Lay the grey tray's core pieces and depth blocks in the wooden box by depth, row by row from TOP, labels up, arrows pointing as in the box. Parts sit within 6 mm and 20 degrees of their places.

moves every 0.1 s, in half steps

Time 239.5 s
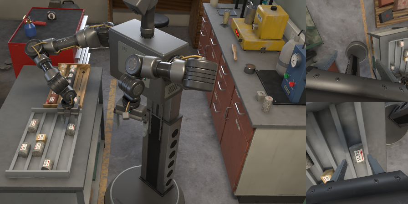C537 R400810592497600500600503504059e359717628 L489725494500600500408500539110e545641469

R504542499500500508500
R501542499
R497538500500500503500
R497528500
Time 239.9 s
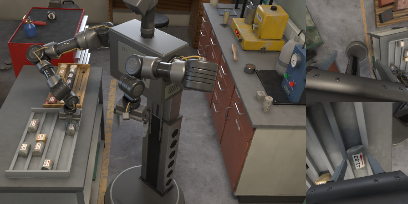C537 R400819592493600500600507504059e361724626 L489725493500600500408500539110e545641469

R499516501
R500506500
hold
hold
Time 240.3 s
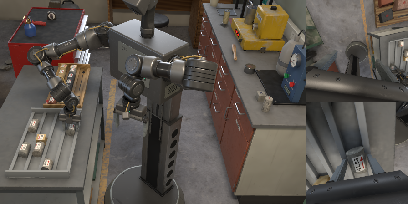C537 R400821592492600500600508504059e362725626 L489725494500600500408500539110e545641469

R500500500499500501470
hold
hold
hold
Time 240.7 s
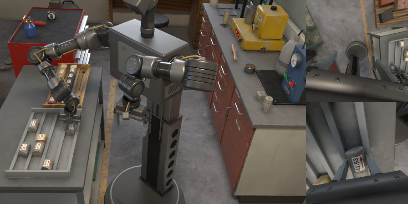C537 R400821592492600500600508504049e362725627 L489725494500600500408500539110e545641469

hold
hold
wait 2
R503476500501500490500
R504448501501500482500
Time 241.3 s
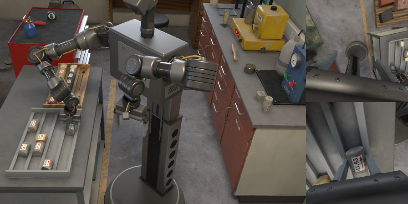C537 R400820592494600500600506504048e361724627 L489725493500600500408500539110e545641469

R503418500
R499406507e479422501
R481416538e479416532
R464440578e484432595
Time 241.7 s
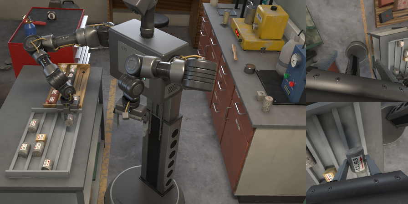C537 R399803595500600500600500504048e357710632 L489725493500600500408500539110e544640469

R456468612501500499500e499458647
R454486627e518474674
R461496634e537482685
R471498636
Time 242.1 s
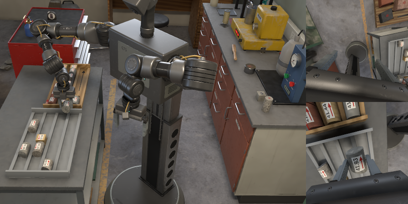C537 R390799619501600500600499504048e360703665 L489725494500600500408500539110e545640469

R483498636
R492498634
R502498636
R512502637
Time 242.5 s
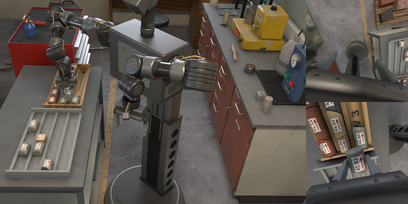C537 R387799644500600500600500504048e377697698 L489725493500600500408500539110e545640469

R519508630e610460611
R524516620e604466588
R519526585
R515530552
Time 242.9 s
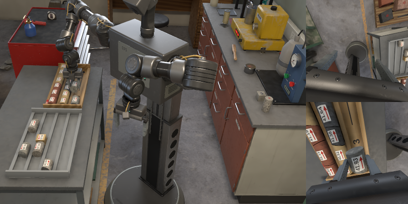C537 R392803671500600500600500504048e396690716 L489725494500600500408500539110e545641469

R507522521
hold
hold
hold
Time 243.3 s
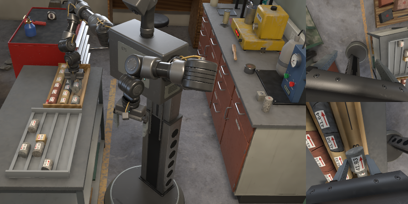C537 R392806674500600501600500504048e397690716 L489725493500600500408500539110e545641469

hold
hold
R500512497499500496500
R499528496499500490500
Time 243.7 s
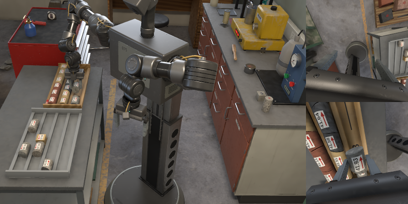C537 R393806674501600500600499504048e396690716 L489725494500600500408500539110e545640469

R500542497500500489500e449514463
R500548497500500489500e445516453
R503548497e451520456
R501542496e458520463
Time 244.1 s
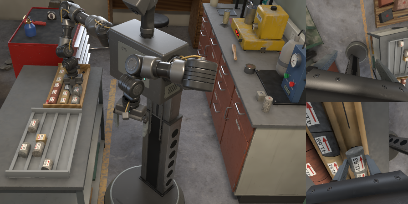C537 R392816673508600500600492504048e386694707 L489725494500600500408500539110e545640469

R503530497
R501518499
hold
R500502500
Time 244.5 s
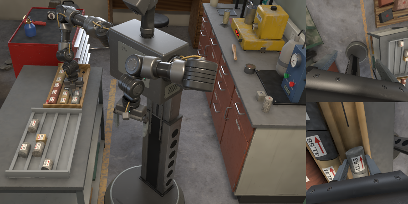C537 R393821672508600500600492504048e382697703 L489725494500600500408500539110e545640469

hold
hold
R500498500
hold
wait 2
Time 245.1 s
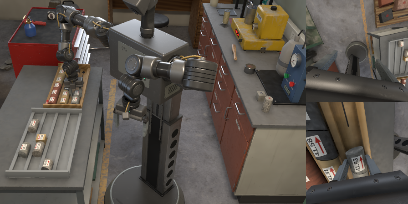C537 R393821672508600500600492504048e382697703 L489725494500600500408500539110e545641469

R500500500500500500510
R500500500500500500508
hold
hold
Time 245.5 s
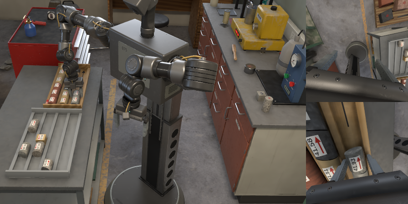C537 R393821672508600500600492504056e382697703 L489725493500600500408500539110e545640469

R500500500
hold
hold
R500482500500500508503
R497462500500500517500
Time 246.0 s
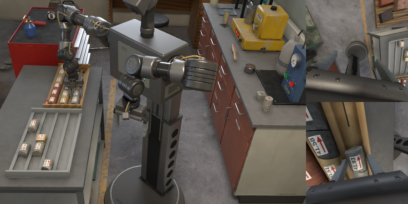C537 R392819672505600500600495504056e383696704 L489725493500600500408500539110e545641469

R497442500500500514500e534460531
R497434494500496506500
R490442473500480500500
R480460446500460500500
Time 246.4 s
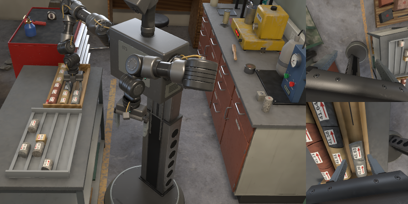C537 R391807669500600500599500513059e389689710 L490725494500600500408500539110e544640469

R472478424500444500500
R468490411500436500500
R465496405500432500500
R466498407500432500500
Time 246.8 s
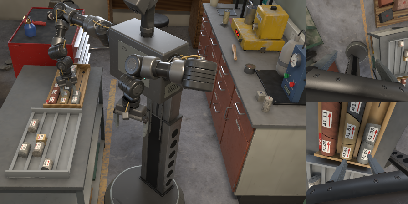C537 R384804651500600500583500555059e380695701 L489725493500600500408500539110e544640469

R468500408501432501500
R469500409501432501500
R466500407500432500500
R466500407500432500500
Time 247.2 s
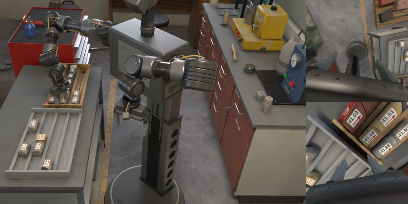C537 R378805632500600500548500588059e369702686 L489725494500600500408500539110e544640469

R466500407500432500500
R468500408500432500500
R466498409500434500500
R468500411501434501500e469510409
